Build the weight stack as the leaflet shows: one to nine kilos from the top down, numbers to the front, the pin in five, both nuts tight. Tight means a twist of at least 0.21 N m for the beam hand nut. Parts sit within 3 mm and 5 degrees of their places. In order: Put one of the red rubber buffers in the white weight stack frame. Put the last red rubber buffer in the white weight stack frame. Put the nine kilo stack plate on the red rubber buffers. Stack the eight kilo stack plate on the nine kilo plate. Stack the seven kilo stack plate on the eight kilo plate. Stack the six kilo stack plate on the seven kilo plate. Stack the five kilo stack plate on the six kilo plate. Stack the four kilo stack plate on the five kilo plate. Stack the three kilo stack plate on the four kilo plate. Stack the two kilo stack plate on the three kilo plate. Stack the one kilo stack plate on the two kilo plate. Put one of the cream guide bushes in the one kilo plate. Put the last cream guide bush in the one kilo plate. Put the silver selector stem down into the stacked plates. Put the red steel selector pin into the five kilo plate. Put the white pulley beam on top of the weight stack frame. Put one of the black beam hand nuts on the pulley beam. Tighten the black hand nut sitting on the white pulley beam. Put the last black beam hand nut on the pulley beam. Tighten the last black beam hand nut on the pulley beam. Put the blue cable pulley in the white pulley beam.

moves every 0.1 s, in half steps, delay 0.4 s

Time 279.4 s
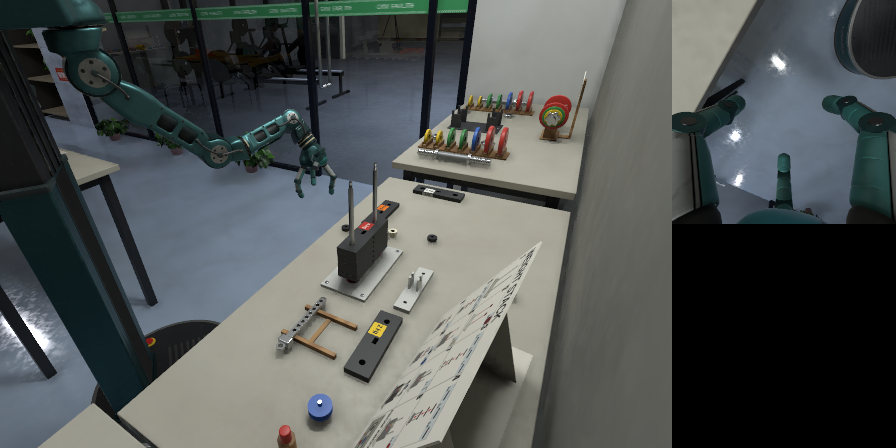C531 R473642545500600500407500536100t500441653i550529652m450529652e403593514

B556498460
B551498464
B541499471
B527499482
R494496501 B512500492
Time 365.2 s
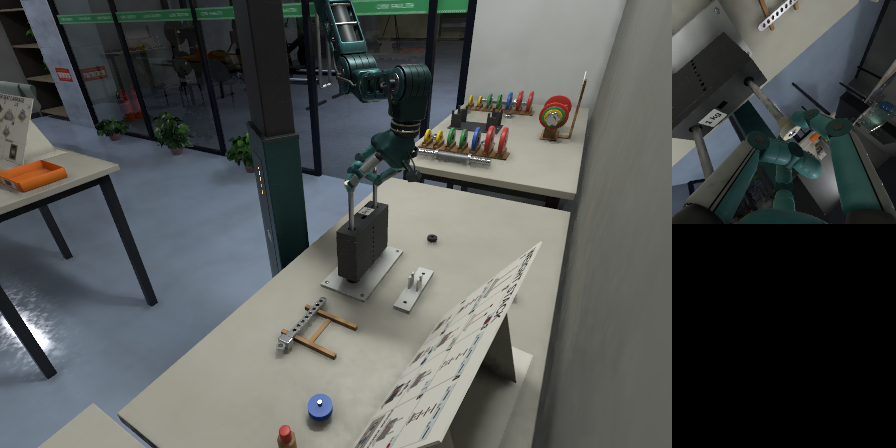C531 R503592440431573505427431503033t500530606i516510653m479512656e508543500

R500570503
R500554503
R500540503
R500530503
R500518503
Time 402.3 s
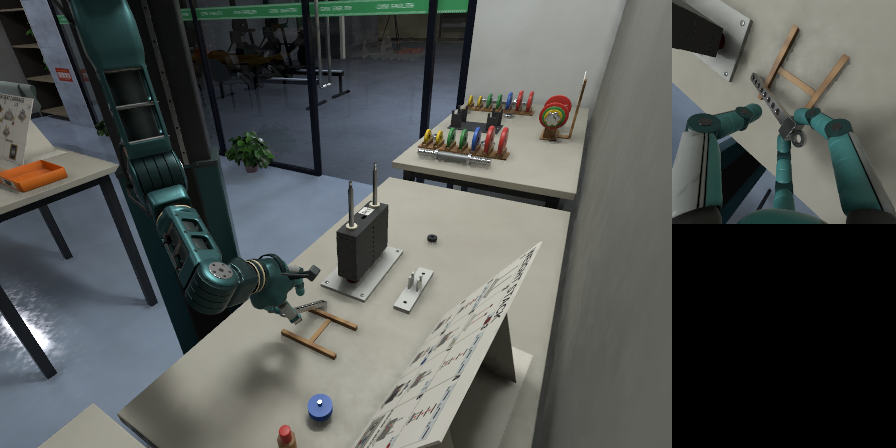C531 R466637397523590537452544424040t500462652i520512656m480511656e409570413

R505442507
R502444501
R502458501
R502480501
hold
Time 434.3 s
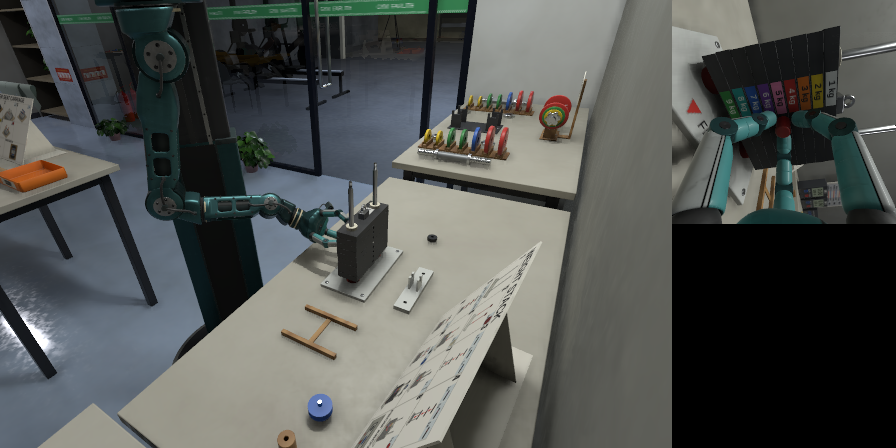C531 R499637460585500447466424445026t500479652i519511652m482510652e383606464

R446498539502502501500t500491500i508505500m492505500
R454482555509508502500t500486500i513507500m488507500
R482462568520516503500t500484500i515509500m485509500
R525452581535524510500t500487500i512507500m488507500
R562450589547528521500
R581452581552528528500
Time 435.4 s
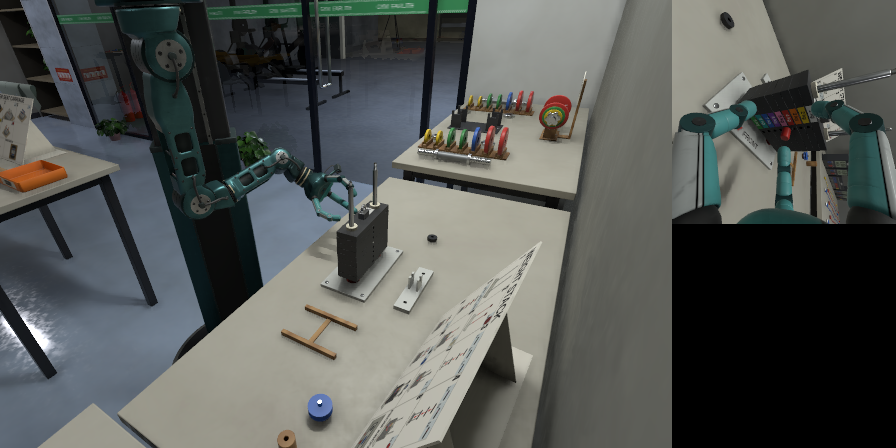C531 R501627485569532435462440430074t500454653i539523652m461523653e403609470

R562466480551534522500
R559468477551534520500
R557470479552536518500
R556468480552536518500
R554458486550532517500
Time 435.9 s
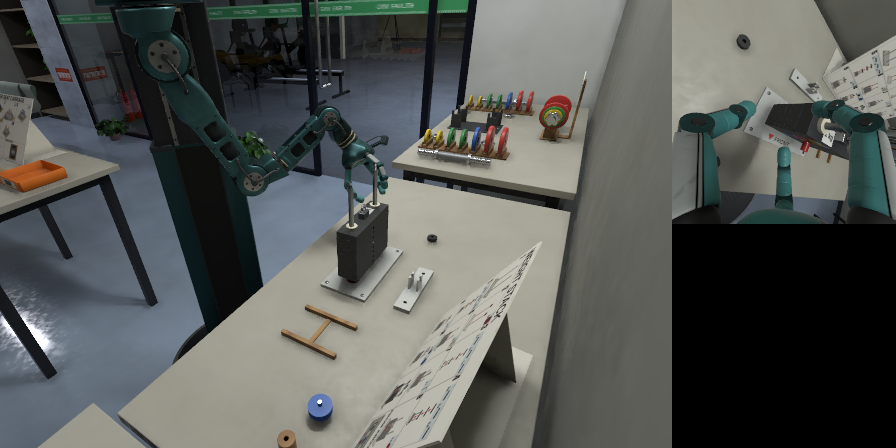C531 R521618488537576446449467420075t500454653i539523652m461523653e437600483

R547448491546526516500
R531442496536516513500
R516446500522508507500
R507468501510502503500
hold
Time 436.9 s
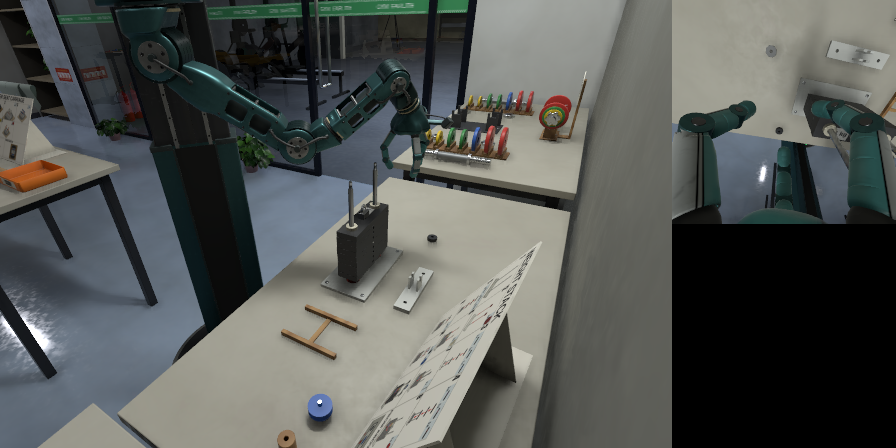C531 R540599484500600500423500437075t500454653i539523652m461523653e470575471

B524499474
R501500493 B539499458
B548498450
R500500484503502500500 B549498448
B542498454
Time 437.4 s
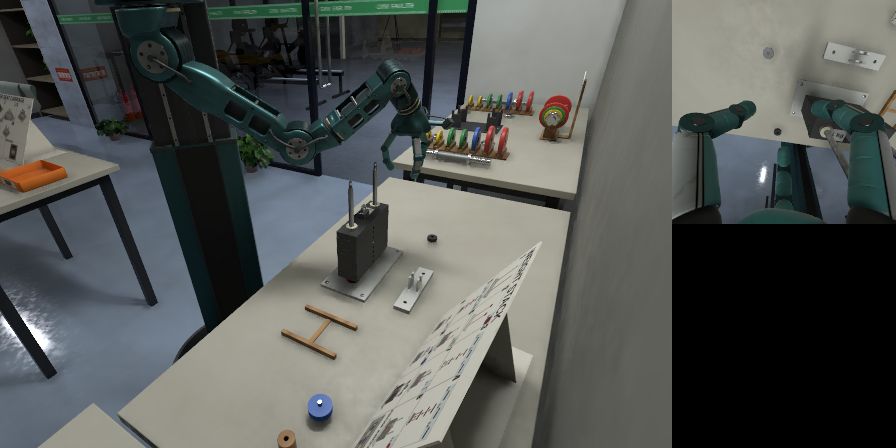C531 R541599480500600499422499438075t500454653i539523652m461523653e470576469

B529499469
R499496514 B512500488
R502498517
hold
hold
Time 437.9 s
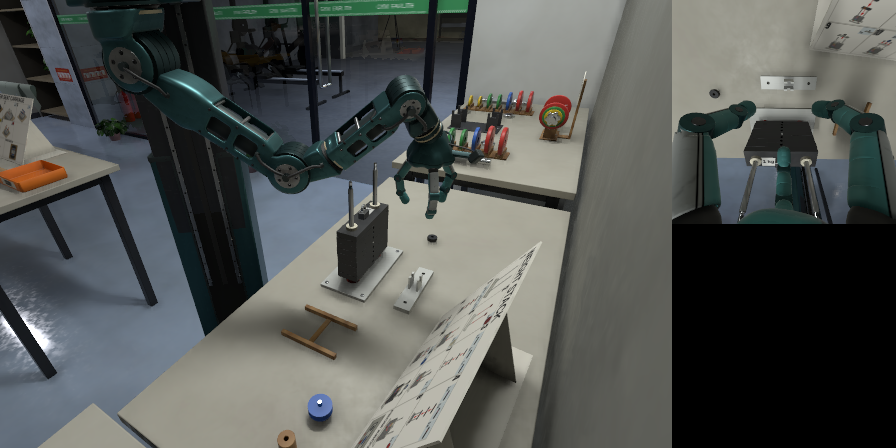C531 R541599428500600501411500454075t500454653i539523652m461523653e470576434

hold
R498500493
hold
hold
hold
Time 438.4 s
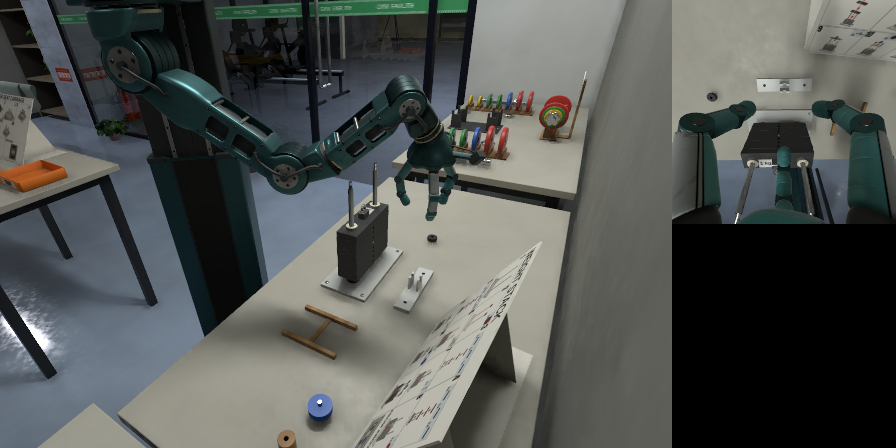C531 R541599429500600500411500454075t500454653i539523652m461523653e469576430

R500500500500498500500
R500506497500500500500
R500536497501500498500
R500572500
R498600499504500498500
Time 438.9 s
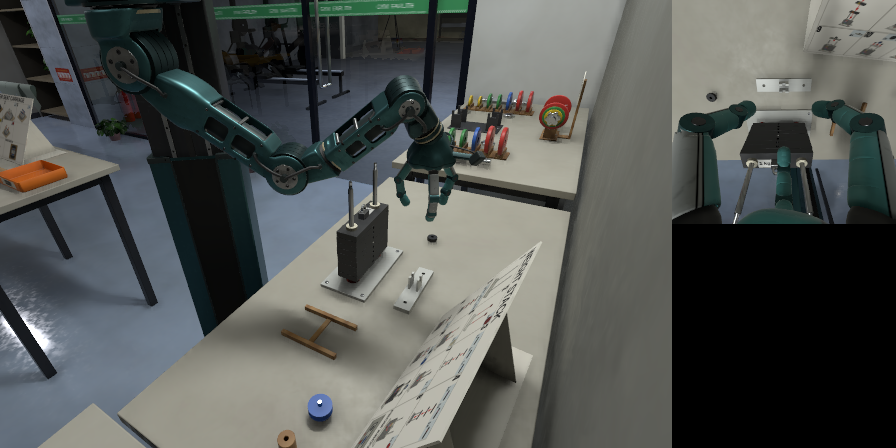C531 R541599428500600500411500454075t500454653i539523652m461523653e469576430

R497614498505500497500
R497616498501500498500
R499604502497500500500
R501582506496500502500
R501560506
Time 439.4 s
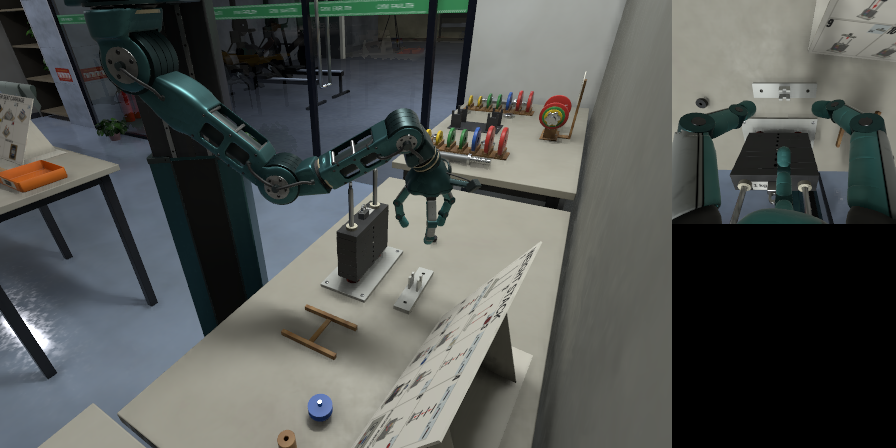C531 R541616428501600502411502454075t500454653i539523652m461523653e465581430

R502530501
R500508500498500499500
hold
hold
R499532502
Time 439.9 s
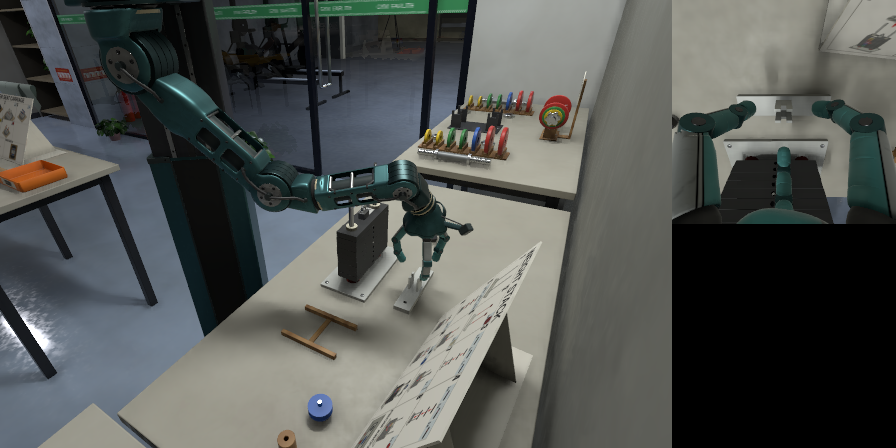C531 R540639428499600501411500454075t500454653i539523652m461523653e460586431

R500564503
R500570503
R500560500
R500548500
R500534500
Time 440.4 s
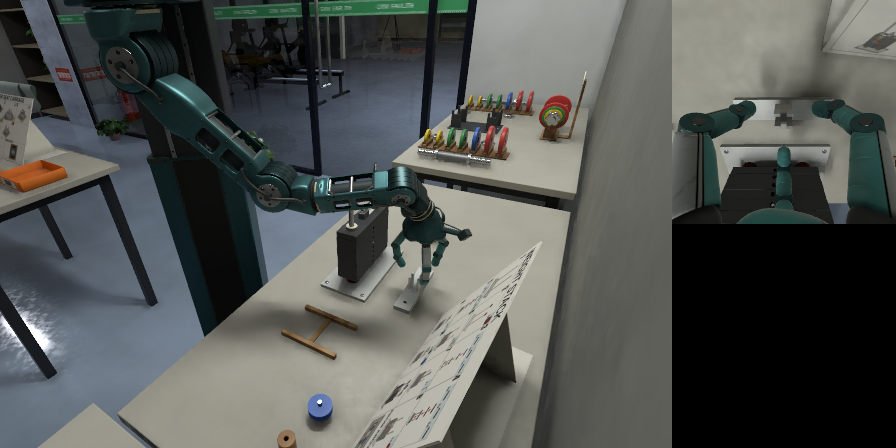C531 R540644429500600500411500454075t500454653i539523652m461523653e460586431

R500518500
hold
hold
R500502500t500503500i498499500m502499500
R500502500500498500500t500505500i496498500m504497500
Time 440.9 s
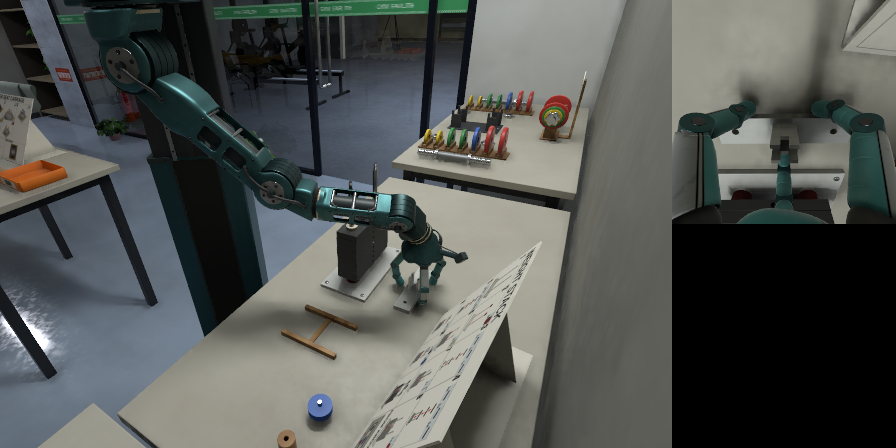C531 R540658429500600500411500454075t500454653i539523652m461523653e462584431

Rt500505500
Rt500505500i496498500m504497500
Rt500505500i496498500m504497500
Rt500505500i496498500m504497500
Rt500505500i496498500m504497500
Rt500505500i496497500m504497500
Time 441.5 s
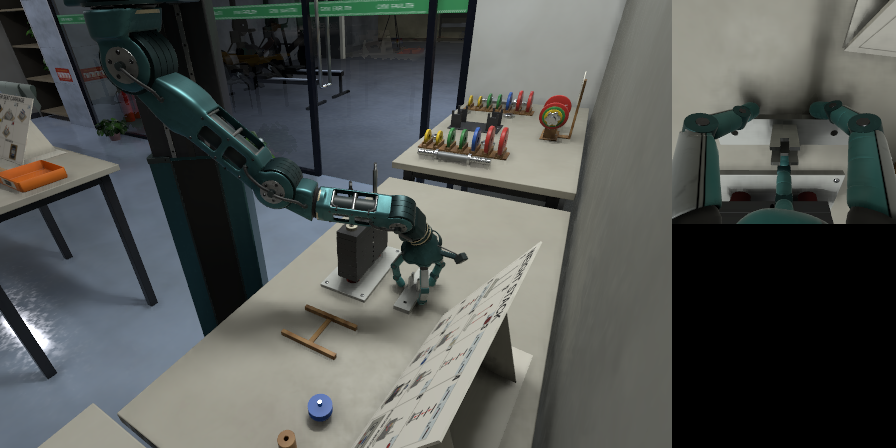C531 R541658429500600500412500453068t500459653i537521652m463521652e462584431

Rt500505500i496497500m504497500
Rt500502500i496498500m504497500
Rt500500499i496498500m501500500
Ri496497500
Ri495497500
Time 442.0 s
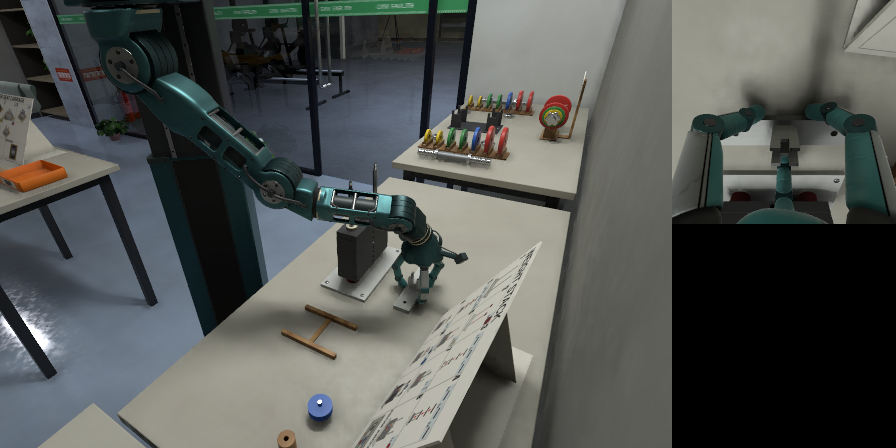C531 R541658429500600500412500453056t500466653i532519652m467519652e462584431

hold
Rt500499501i495497500
Ri495497500
Ri494497500
Ri494496499
Ri493496499m501499500
Ri493496499
Rt500504499i495497498m504498499
Rt500508498i491495496m509495498
Rt500511497i487492494m514492496
Ri487492494m514492496
R499500502t500506498m514492496
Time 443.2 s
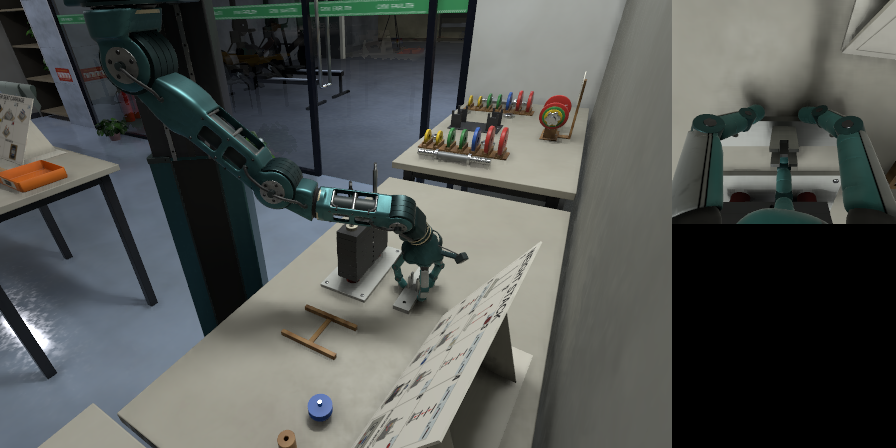C531 R541658428500600499412500453052t500465653i525514653m466520653e462584431

R499484502
R500464500
R500446500
R498440499
R500446500
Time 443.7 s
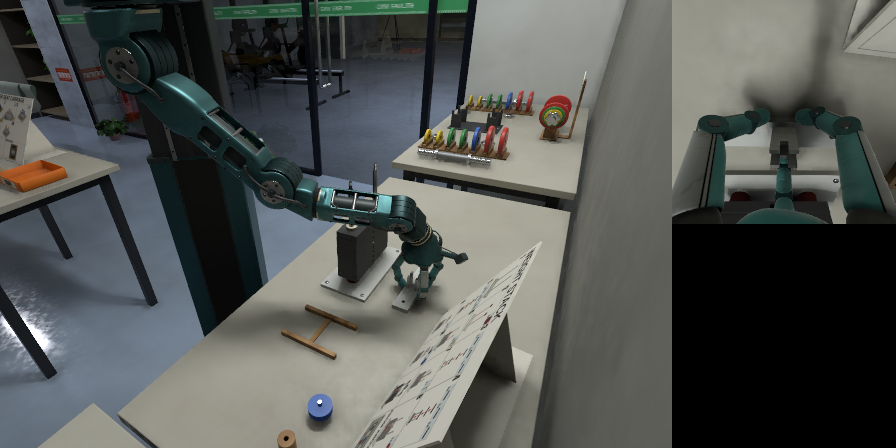C531 R541658429500600500412500453044t500472651i521512652m467519653e462584431

R500458500
R500476500
hold
hold
hold
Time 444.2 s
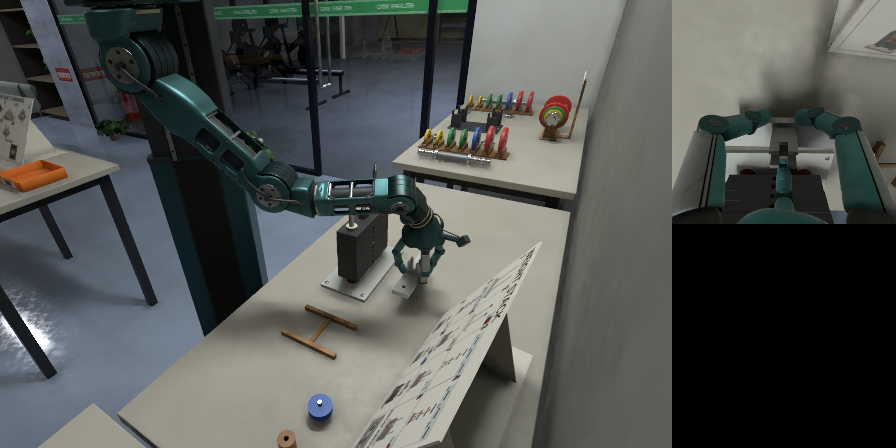C531 R540645429500600500412500453043t500473651i520512651m466520653e460586432

R501480470502504501500
R498460438502506501500
R490446413503508500500
R476440405503508502500
R467436403503508502500
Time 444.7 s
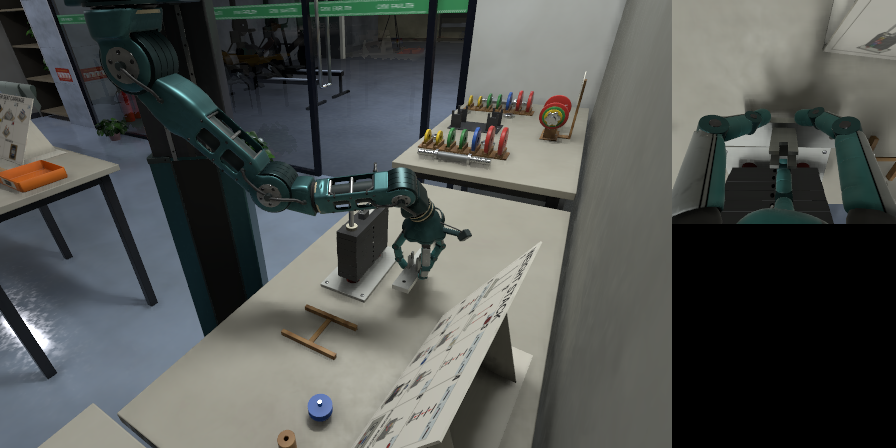C531 R540642428500600500412500453043t500473651i520512651m466520653e460586432

R462436406502508501500
R456438407500510503500
R456436407500510503500
R457436405499510502500
R457436405499510502500
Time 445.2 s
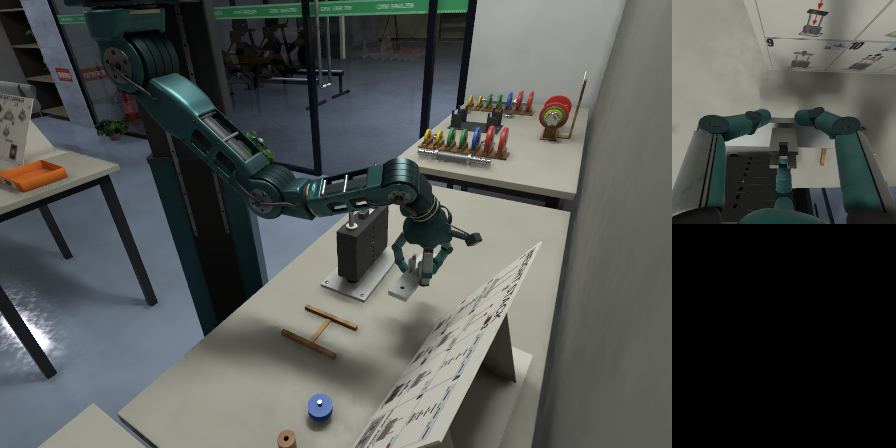C531 R535627404499600503408500460043t500474651i520512651m466520653e460584420

R455436409500508500500
R455436409500508500500
R455436409499510502500
R454436410499510502500
R451436410500510500500
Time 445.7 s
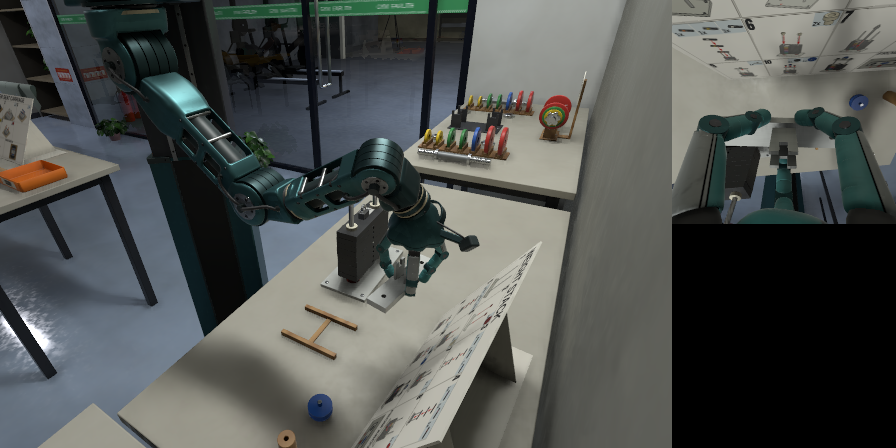C531 R523610378499600503405500469043t500474651i520512651m466520653e457580407

R450436412502508501500
R451436410500508503500
R451436410500510500500
R448434414500510500500
R446434417500510500500
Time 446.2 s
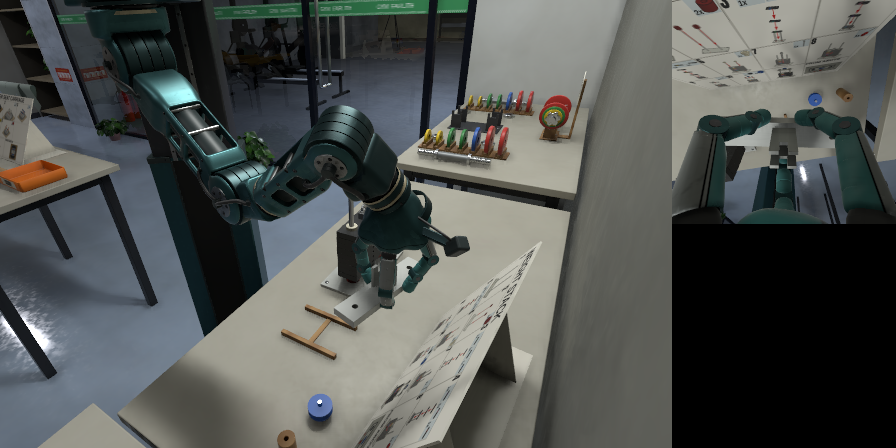C531 R510593353499600503403500477043t500474651i520512651m466520653e454569391

R441438426500510500500
R441444439498508499500
R448456456497504500500
R461470472499504502500
R480484487
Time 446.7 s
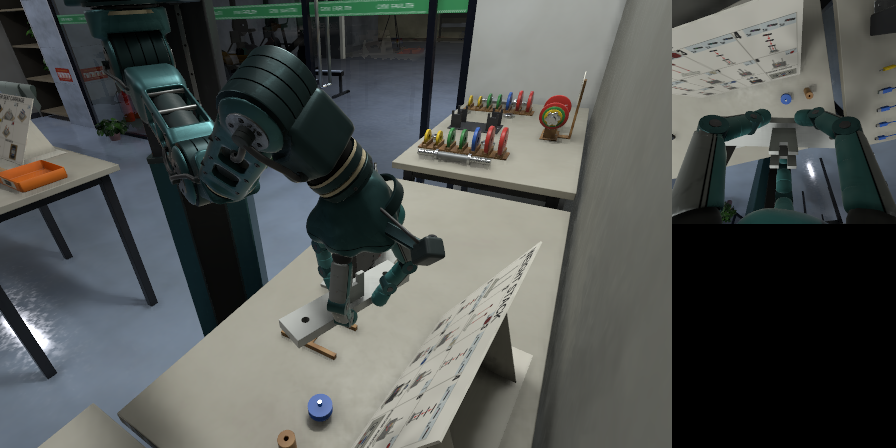C531 R496576330499600503401500486043t500474651i520512651m466520653e448552375

hold
hold
hold
R499498502
B498500502
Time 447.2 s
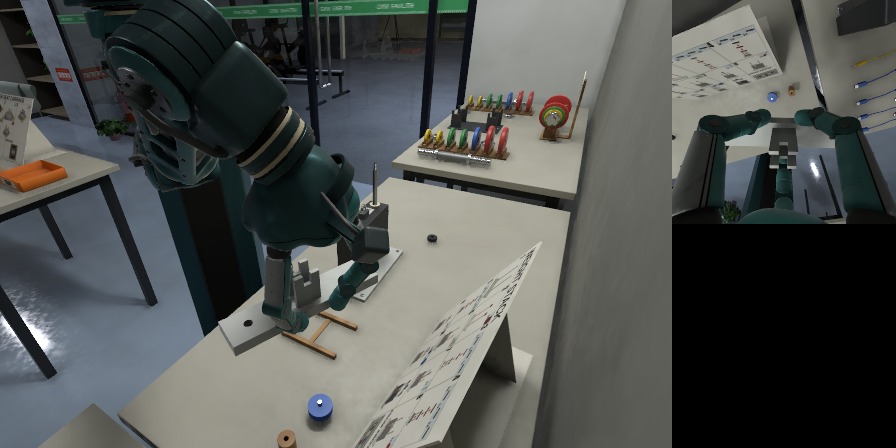C531 R486567321499600503401499490043t500474651i520512651m466520653e442543368

B491500506
B480500513
B469499521
R503492512 B460499529
R503492512 B452498533
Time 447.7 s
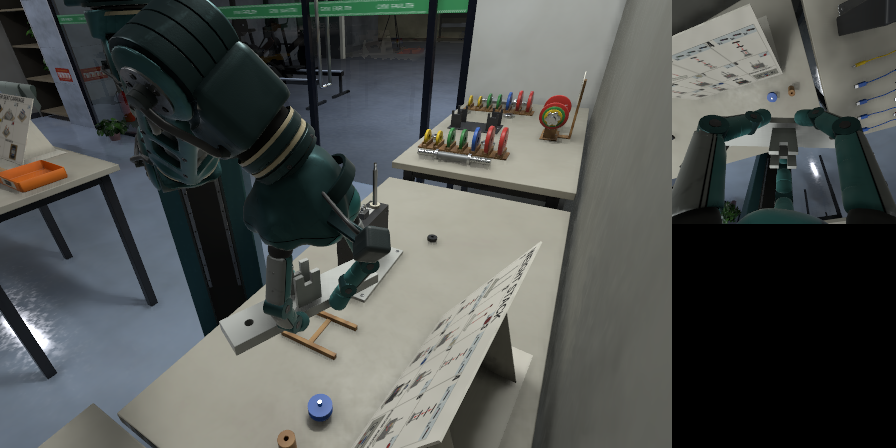C531 R486568321499600503401499490043t500474651i520512651m466520653e442543368

B445498537
B439498539
B436497541
B434497544
B433497543
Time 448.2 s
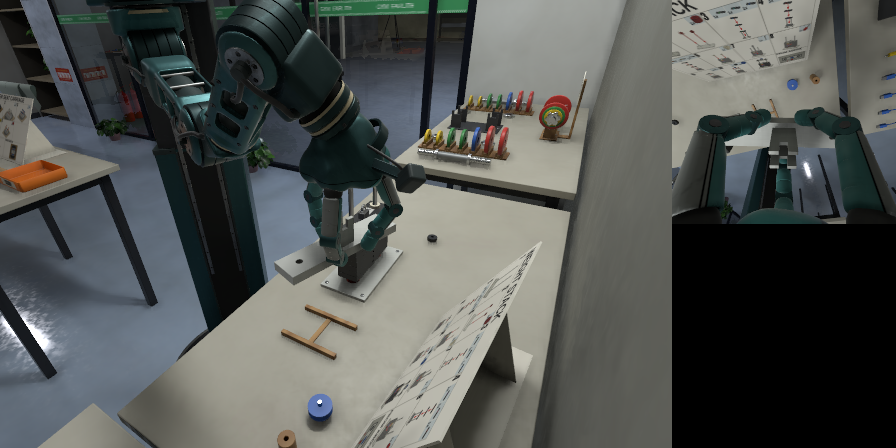C531 R497567351499600503402499480043t500474651i520512651m466520653e448543389

B434497541
B437497540
B442498536
B449498531
B457498527
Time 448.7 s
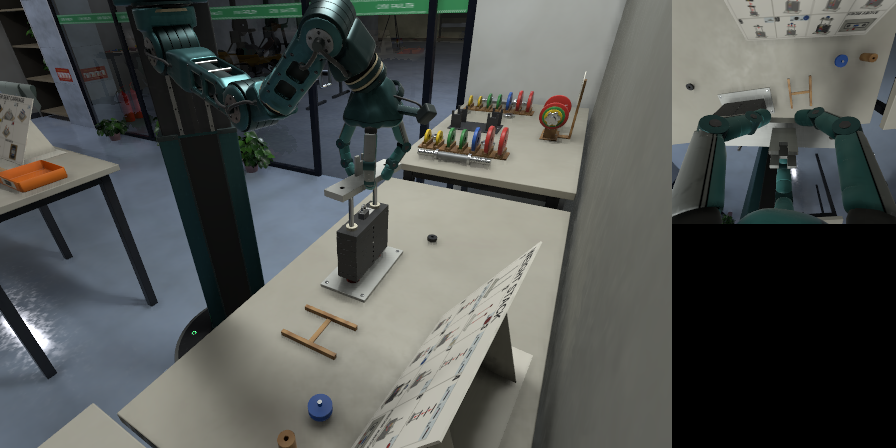C531 R509567403498600502406499465043t500474651i520512651m466520653e454543432

B465499522
B474499515
R498500493 B485499509
hold
hold
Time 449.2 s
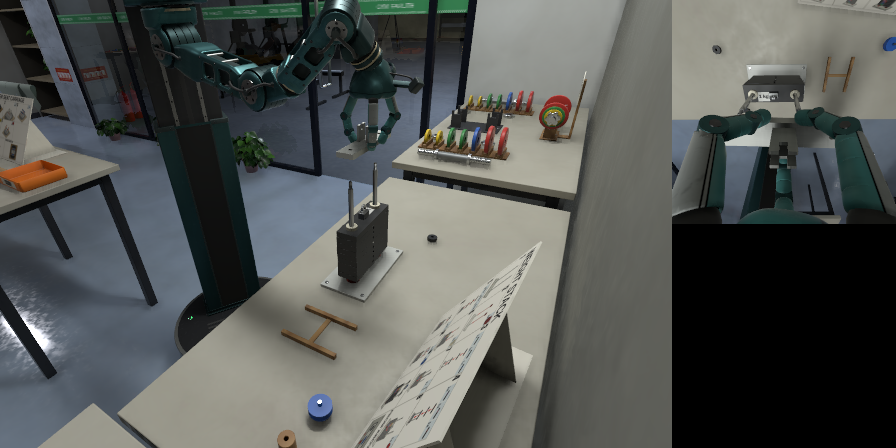C531 R512567446498600502412499453043t500474651i520512651m466520653e454543470

hold
hold
hold
hold
hold
